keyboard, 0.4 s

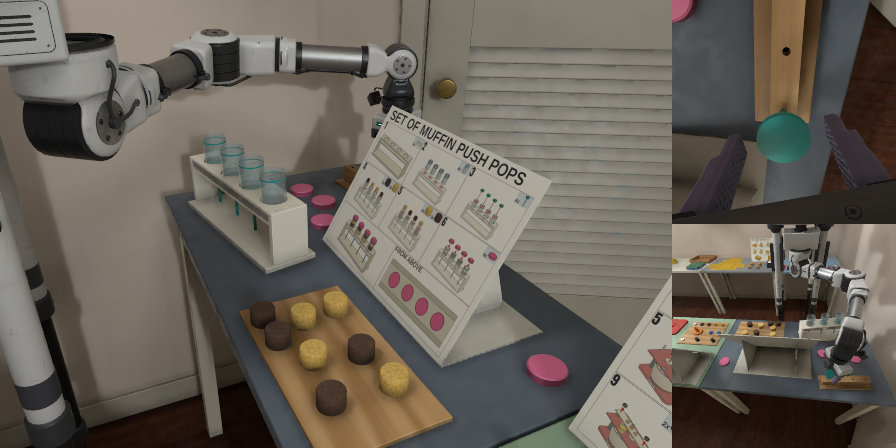R 129 442 1159, 1 100 0, 71 0 71, 64. Base. Camera 550, 0 45 89, 100 0 0

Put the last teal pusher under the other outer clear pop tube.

> f1 x7
